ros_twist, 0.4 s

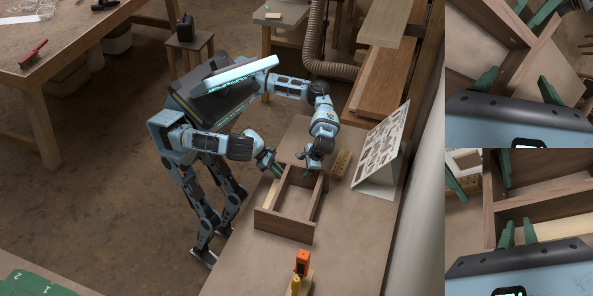R 405 52 872, 68 23 -70, 31 -95 -1, 20. L 474 128 893, -42 3 -91, -63 71 31, 84. Base. Camera 1157 -1118 2312, -50 54 -68, 76 65 -5

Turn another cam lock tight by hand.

right_twist: {linear: {x: 0.000, y: 0.000, z: 0.000}, angular: {x: 0.00, y: 0.00, z: 0.00}}
right_gripper: {position: 0.020}
left_twist: {linear: {x: -0.099, y: -0.031, z: 0.001}, angular: {x: -0.07, y: 0.25, z: 0.07}}
left_gripper: {position: 0.084}
cmd_vel: {linear: {x: 0.000, y: 0.000}, angular: {z: 0.000}}
